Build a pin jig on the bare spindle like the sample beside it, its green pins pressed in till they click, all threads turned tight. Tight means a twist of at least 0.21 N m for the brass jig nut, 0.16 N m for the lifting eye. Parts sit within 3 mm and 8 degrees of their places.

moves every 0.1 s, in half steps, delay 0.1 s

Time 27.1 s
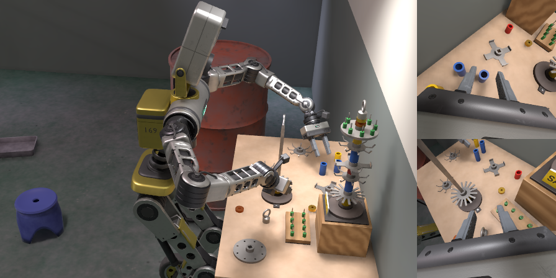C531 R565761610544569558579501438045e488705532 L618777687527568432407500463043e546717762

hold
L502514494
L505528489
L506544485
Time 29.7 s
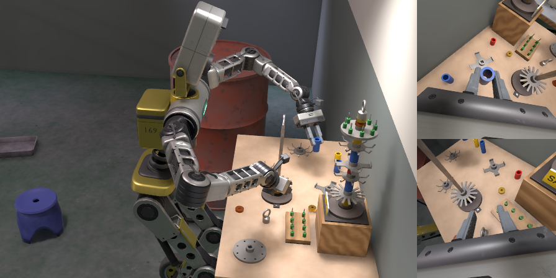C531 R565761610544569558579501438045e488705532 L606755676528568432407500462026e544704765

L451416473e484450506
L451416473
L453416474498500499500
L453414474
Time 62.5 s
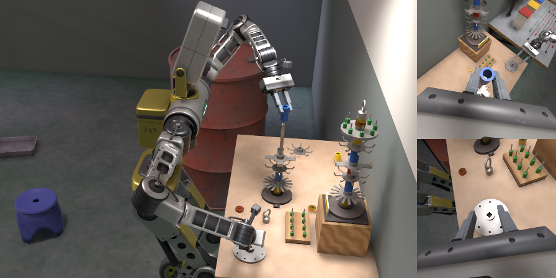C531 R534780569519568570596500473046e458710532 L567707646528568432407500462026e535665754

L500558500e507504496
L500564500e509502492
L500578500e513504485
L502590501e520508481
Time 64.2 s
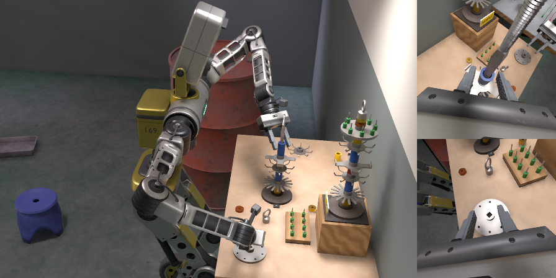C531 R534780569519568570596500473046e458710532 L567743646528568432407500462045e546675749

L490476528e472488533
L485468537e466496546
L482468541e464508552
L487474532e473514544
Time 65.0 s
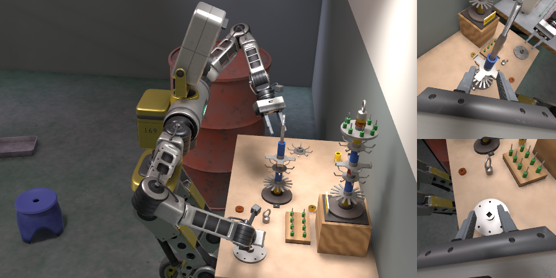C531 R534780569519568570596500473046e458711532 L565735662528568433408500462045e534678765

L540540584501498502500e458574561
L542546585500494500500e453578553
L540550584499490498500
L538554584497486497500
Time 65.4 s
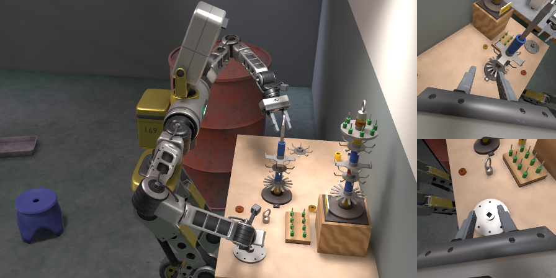C531 R534780569519568570596500473046e458710532 L573744681530568433409499459045e525694779

L539554582497486497500
L541554583499484498500
L541554583498480499500
L543554583500476500500
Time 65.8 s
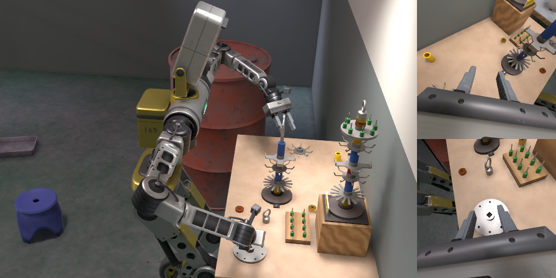C531 R534780569519568570596500473046e459710532 L582756699539566436414500448045e513705786

L545554584502474501500
L547554582502472501500
L547554582503470503500
L546556580503472503500
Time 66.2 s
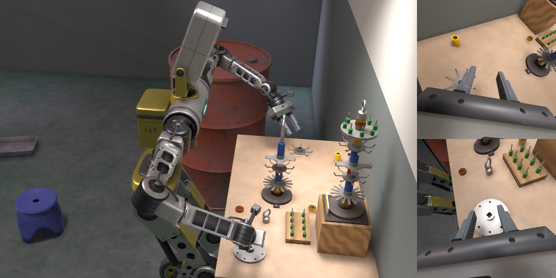C531 R534780569519568570596500473046e459710532 L592768718550567445427500432045e508709787

L543556569502474501500e512508495
Re498504501 L530552542502482501500e518510495
L518544516502492501500
L510524503
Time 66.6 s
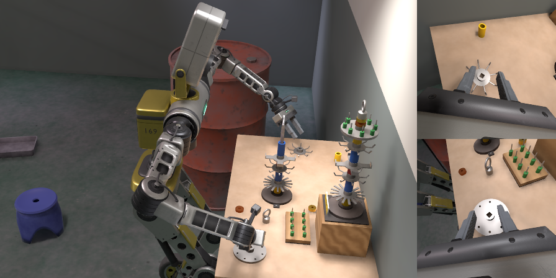C531 R534780569519568570596500473046e458711532 L600780729558568455438500421045e511710786

hold
hold
L503514497
L508528494
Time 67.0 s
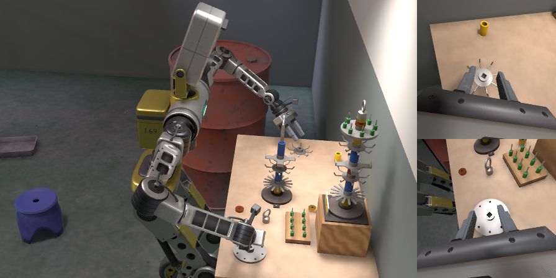C531 R534780569519568570596500473046e458711532 L601782730558568455439500421045e513711786

L513544491
Re500498500 L513554489e534522485
Re500496500 L509548492e522528488
L502534499
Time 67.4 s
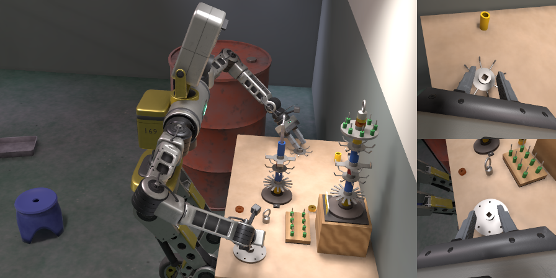C531 R534780569519568570596500473046e458711532 L603792727558568455439500421045e520713783

L502514501
hold
L500500500
L500500500500500500460
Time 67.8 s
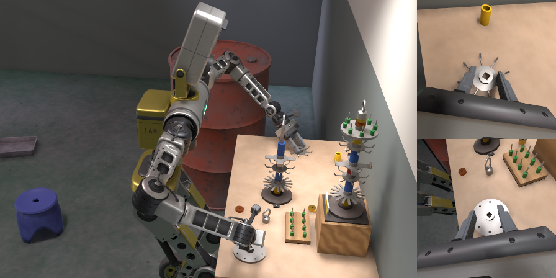C531 R534780569519568570596500473046e459710532 L603795727558568455439500421045e522715782

L500500500500500500460
L500502500500500500470
hold
hold
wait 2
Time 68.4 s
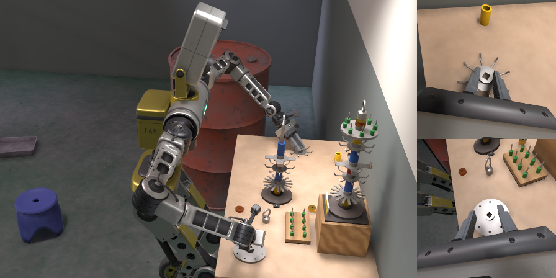C531 R534780569519568570596500473046e459710532 L603795727558568455439500421027e522715782

hold
L500480500
L499456498
L494428486500504500500
L486414469500508500500
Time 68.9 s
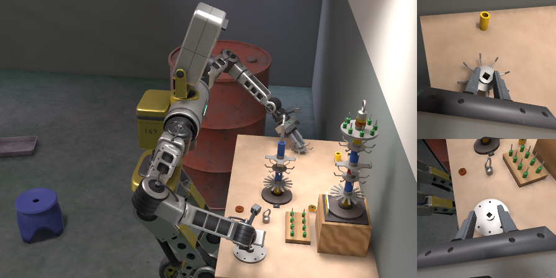C531 R534780569519568570596500473046e459710532 L603789727557568455438500421027e519714783

L477412450498514499500
L470416437498518499500
L468420432499518498500
L468420432499518498500
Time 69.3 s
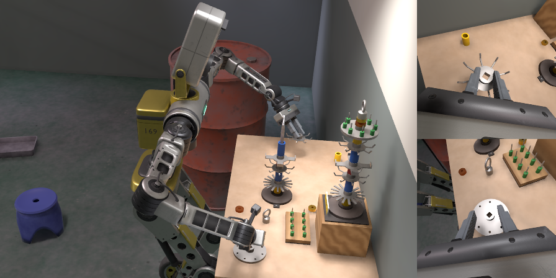C531 R534780569519568570596500473046e459710532 L597770715553568449430500428027e514711785

L468420432498520499500
L468420432498520499500
L468420432498518499500
L469420433498518499500e527474485
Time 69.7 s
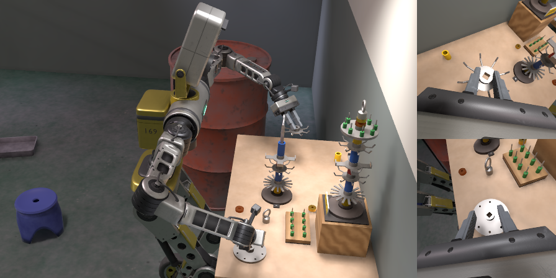C531 R534780569519568570596500473046e459710532 L590752701545567441421500439027e515709785

L471418435500518500500
L472416438500516500500
L472414440498514499500
L474412440498514499500
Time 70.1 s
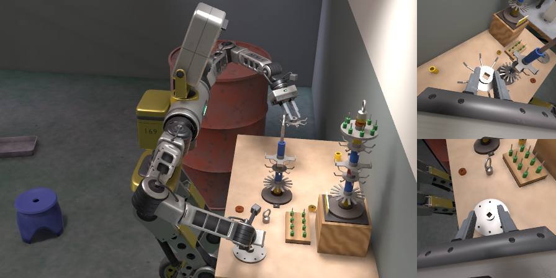C531 R534780569519568570596500473046e458710532 L584733686538567436414500450027e522703782

L475412443498512499500
L477412443500512500500e534452468
L478410446500512500500e531446463
L478410446498512499500
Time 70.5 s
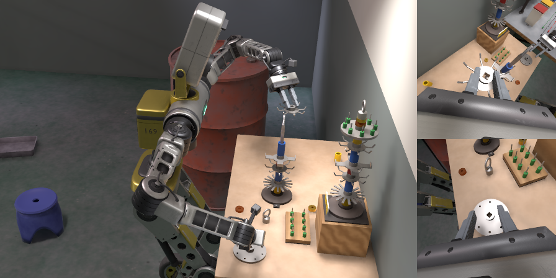C531 R534780569519568570596500473046e458710532 L578714674531567432409500458027e529694776

L474418438498512499500
L471432429500514500500
L463462419504516501500
L462492414504516501500e534462439
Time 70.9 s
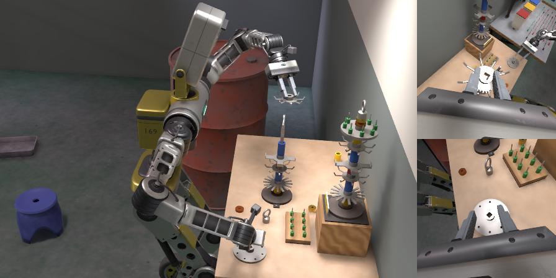C531 R534780569519568570596500473046e458710532 L572697659524567430405500468027e537683765

L473514434502510501500
L487526459500506500500
L497520482
hold
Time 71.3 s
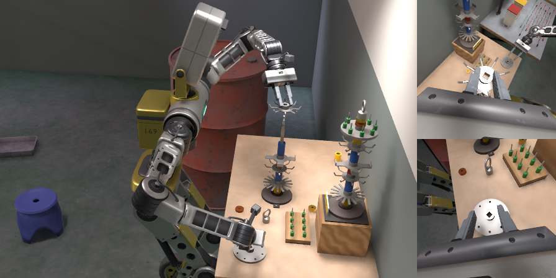C531 R534780569519568570596500473046e459710532 L567701646519568429403500475027e543677755

hold
L499516502499500502500
L499534502
L501544502
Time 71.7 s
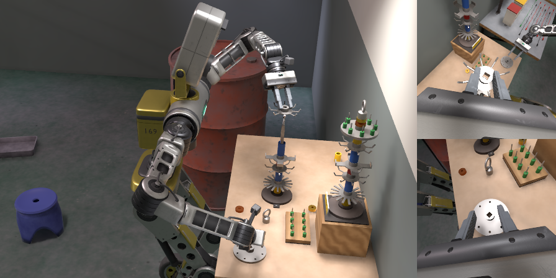C531 R534780569519568570596500473046e459710532 L567703646518568429403499475027e543678755

L500548500
L500552500
L500554500
L500556500e503512503
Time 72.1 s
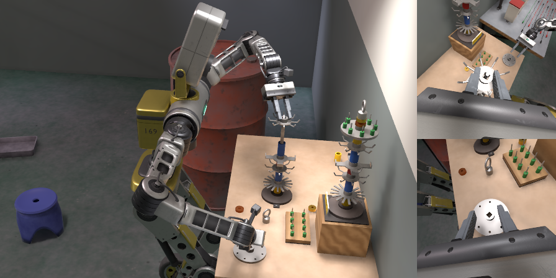C531 R534780569519568570596500473046e459710532 L567714646518568429403499475027e545682756

L500558500
L500562500
L500566500
L500552500
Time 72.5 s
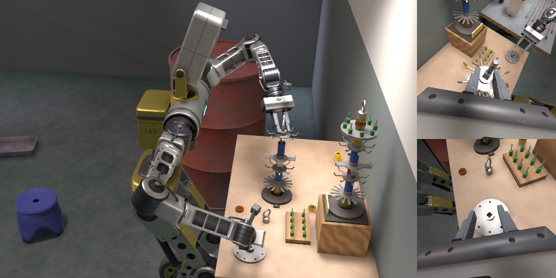C531 R534780569519568570596500473046e459710532 L567728646518568429403499475027e546686756

L500534500
L499518502
hold
L500500500
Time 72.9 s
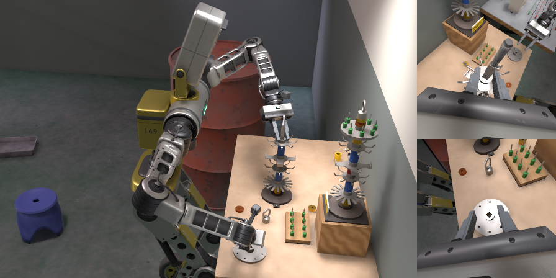C531 R534780569519568570596500473046e458710532 L567734646518568429403500475027e547690756

hold
L500500500502500501520
hold
hold
hold
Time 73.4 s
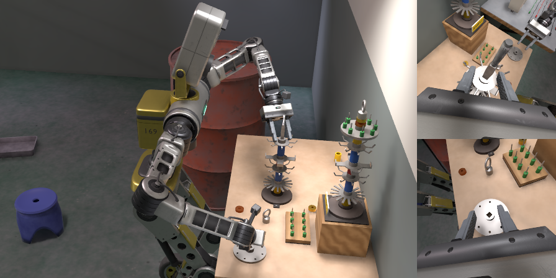C531 R534780569519568570596500473046e458710532 L567735646518569430403499475047e547689756

L499498502
L496488515
L493476531
L490468541
L490468541
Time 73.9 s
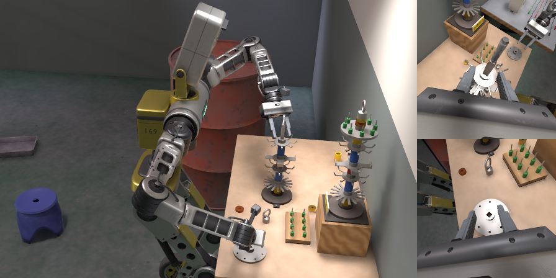C531 R534780569519568570596500473046e459710532 L566732650518569430403500475047e545689760

L493474531
L499486527
L519502537500496500500e475508528
L541518551500492500500
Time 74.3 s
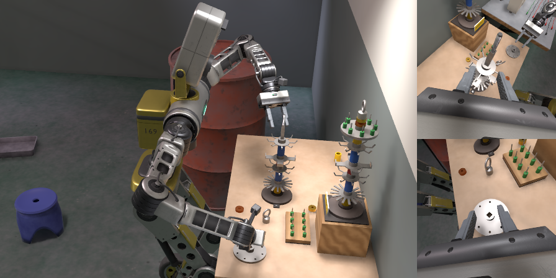C531 R534780569519568570596500473046e459710532 L565726657518569429403500475047e539690767

L559530561502490501500
L567542563502488501500
L572546562500488500500
L574548561500490500500
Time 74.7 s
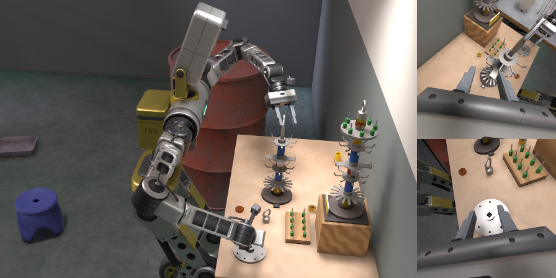C531 R534780569519568570596500473046e459710532 L576732670523569431405500468047e533696773

L575550559500490500500
L573552557500492500497
L572552554499494498500
L574552553497494497500
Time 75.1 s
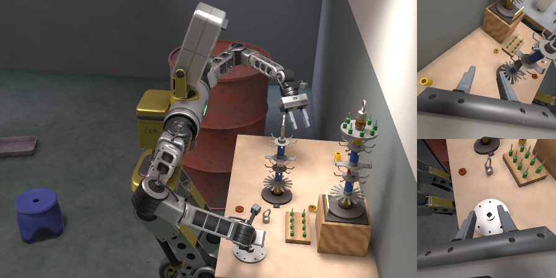C531 R534780569519568570596500473046e458710532 L593744683527569433408499461044e532703776

L574552553497494497500
L573554550497494497500e518520487
L576554547499492498500
L578552547500488500500
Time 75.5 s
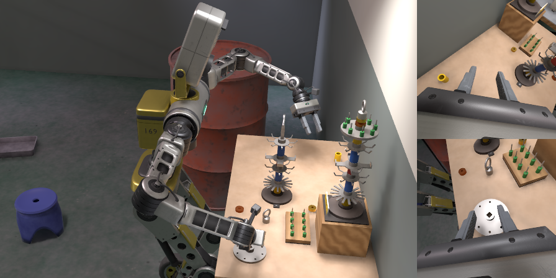C531 R534780569519568570596500473046e458710532 L609755695532566432410499457044e534708774

L580552548502484501500
L580552546502480501500
L579554544502480501500
L570554537504482501500
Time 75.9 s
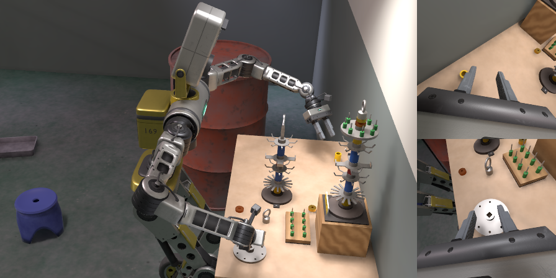C531 R534780569519568570596500473046e459710532 L627767705539567436415499447044e541714768

L548550520504488501500
L526542503502494499500
L511524499
L502506499500498500500
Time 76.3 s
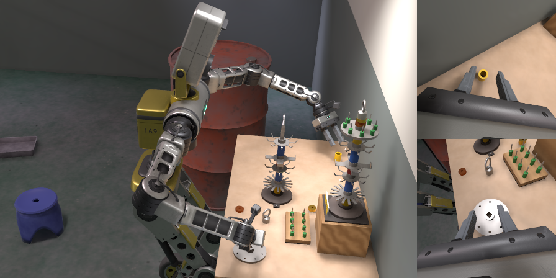C531 R534780569519568570596500473046e459710532 L638778710544568441420500440044e547721761

hold
L500500500
L500502500
L504514495
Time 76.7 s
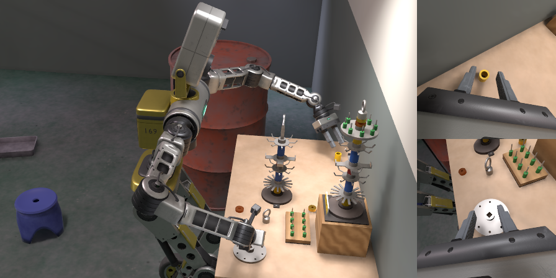C531 R534780569519568570596500473046e459710532 L638779710544568442420500439044e547721760

L507528490
L508544488
L510552486
L507546492
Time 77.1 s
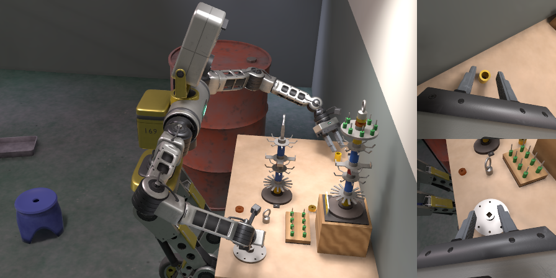C531 R534780569519568570596500473046e459710532 L639785709544568442420500439044e549725757

L503534497
L500518500
hold
hold
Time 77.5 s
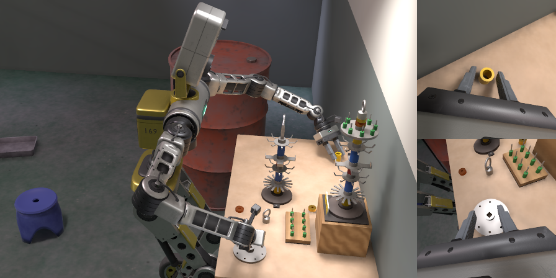C531 R534780569519568570596500473046e459710532 L640793707544568442420500439044e550730753

L500500500
L500500500500500500460
L500500500500500500460
L500502500500500500460
hold
